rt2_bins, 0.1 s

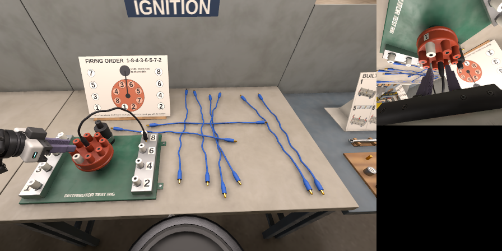R 586 375 189, 51 -42 -75, 62 78 -2, 28. Base. Head -2 47. Camera 250 -2 632, 68 -2 -73, -3 -100 0

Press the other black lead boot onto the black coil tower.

0 123 127 135 131 133 146 190 128 128 128 128 128
